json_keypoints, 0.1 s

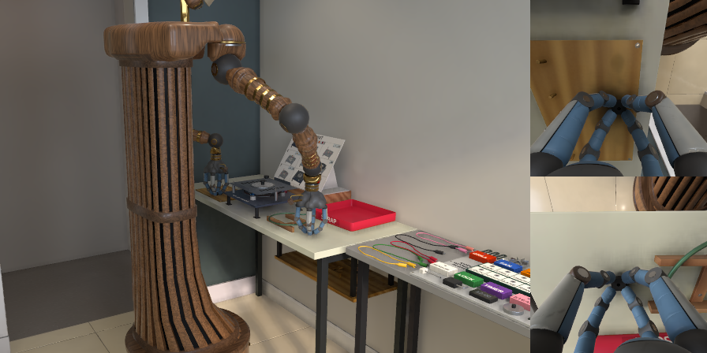R 357 -465 21, -1 0 -100, 78 63 0, 23, tips 0 -22 177, 21 0 177, 0 21 177, -21 0 177. L 388 330 28, -1 0 -100, -78 -63 1, 21, tips 0 20 178, 20 1 178, 0 -20 178, -21 0 178. Base. Camera -1232 -2185 789, 60 77 -22, 79 -61 0
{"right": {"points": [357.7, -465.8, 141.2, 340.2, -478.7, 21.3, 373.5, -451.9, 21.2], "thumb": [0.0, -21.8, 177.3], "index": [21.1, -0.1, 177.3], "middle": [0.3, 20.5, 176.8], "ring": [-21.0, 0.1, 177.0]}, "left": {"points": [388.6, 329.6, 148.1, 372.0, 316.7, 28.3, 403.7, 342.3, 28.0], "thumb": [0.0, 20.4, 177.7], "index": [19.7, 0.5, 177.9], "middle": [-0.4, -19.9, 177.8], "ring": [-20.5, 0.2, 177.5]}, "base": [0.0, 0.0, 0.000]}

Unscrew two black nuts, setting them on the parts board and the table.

{"right": {"points": [358.3, -465.4, 139.7, 346.7, -473.9, 19.7, 368.6, -456.0, 19.6], "thumb": [0.0, -17.8, 175.3], "index": [15.1, 1.9, 174.3], "middle": [-0.7, 15.5, 173.8], "ring": [-13.9, -1.9, 173.0]}, "left": {"points": [388.7, 329.5, 147.5, 377.8, 321.3, 27.5, 397.9, 337.7, 27.4], "thumb": [0.0, 12.6, 173.8], "index": [6.9, -0.5, 171.0], "middle": [-0.5, -7.2, 171.1], "ring": [-7.8, -0.9, 170.8]}, "base": [0.0, -0.1, 0.000]}
